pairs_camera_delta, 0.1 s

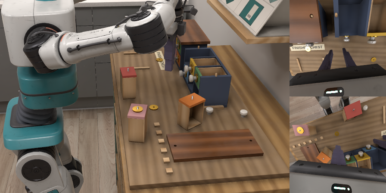R 81 -100 1226, -2 86 51, 32 -48 82, 0. L 98 -152 1468, -2 86 51, 24 50 -83, 42. Base. Camera 724, 2 -86 -51

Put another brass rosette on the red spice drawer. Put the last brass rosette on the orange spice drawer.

R: position x=+0 y=+0 z=+0 rotation rx=-0.1 ry=+0.0 rz=+0.0 | L: position x=+0 y=+0 z=+0 rotation rx=-0.1 ry=+0.1 rz=-0.1 | base forward=+0 left=+0 turn_left=-4.1
